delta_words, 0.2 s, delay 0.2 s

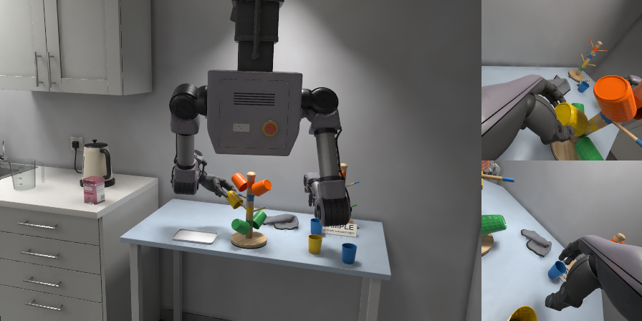R 331 593 1736, -1 97 23, -5 -23 97, 71, tips 15 3 125, 24 89 126, 5 90 126, -11 40 66, -27 38 60. L -33 578 1859, 63 51 -58, -59 -16 -79, 43, tips 15 -18 124, 23 -76 125, 5 -75 125, -12 -43 56, -28 -40 51. Base. Camera 1568, 1 22 98, 100 -3 0

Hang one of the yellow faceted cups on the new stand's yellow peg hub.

R right 0 close 1t500500500i500500500m500500500r500500500l500500500 L right 23 down 21 near 21 tipaway 0 close 15t501488498i499506499m500507498r500501501l500501500 B500500500
